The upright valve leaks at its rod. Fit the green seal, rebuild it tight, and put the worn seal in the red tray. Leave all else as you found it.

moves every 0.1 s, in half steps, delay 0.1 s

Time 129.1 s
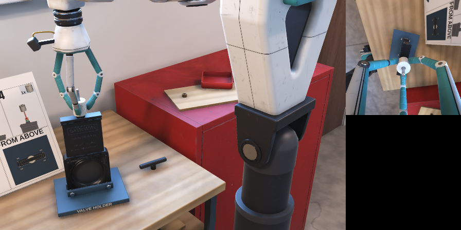C527 R439607470500600499498500600026t500481699i517510699m483509699e510548526

Rt500507498i492496498m508496498
Rt500499500i500500501m500500501
Ri501500500m499500500
Rt500499500i501501500m499501500
Rt500499500i502501499m499501499
Rt500498500i502502500m498502500
Rt500497500m497502500
Rm498501500
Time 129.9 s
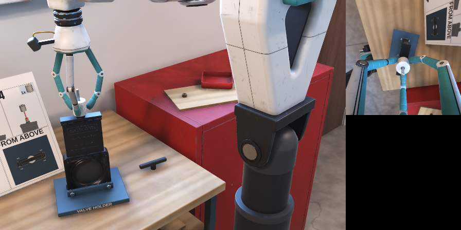C527 R439608470500600500497500600033t500477700i520512699m480511699e510548526

Rt500498500i501501500m499501500
Rm499501500
R500498496500478500500i501501500e499488502
R500498496500436500500
R499498497500396500500
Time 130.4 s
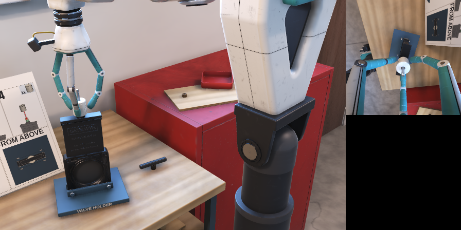C527 R439608470500600500486500599038t500474700i522513699m478512699e510546526

R501498498500372500500
R501498498500364500500
R501498498500362500500
R500498496502360501500
